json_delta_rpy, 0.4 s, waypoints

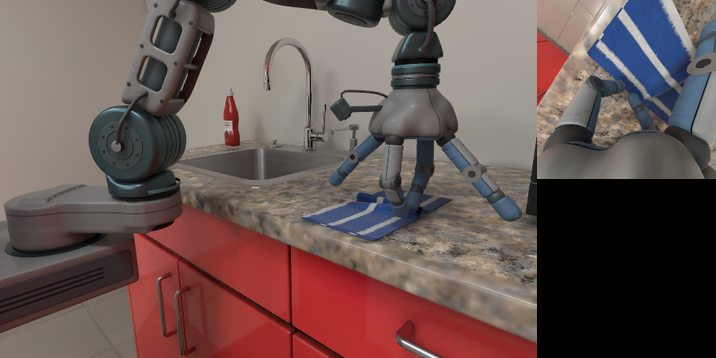R 413 -446 942, 0 0 -100, 100 0 0, 12, tips 0 -15 158, 124 0 138, 0 15 157, -124 0 138. Camera -50 -664 1096, 65 72 -23, 74 -68 -3

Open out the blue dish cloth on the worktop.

{"arm": {"position": {"x": -3.9, "y": -0.8, "z": -13.7}, "thumb": {"thumb_x": 0.0, "thumb_y": -0.3, "thumb_z": -0.4}, "index": {"index_x": 0.1, "index_y": 0.0, "index_z": -0.1}, "middle": {"middle_x": 0.0, "middle_y": 1.0, "middle_z": 0.2}, "ring": {"ring_x": 0.5, "ring_y": 0.0, "ring_z": 0.3}}}
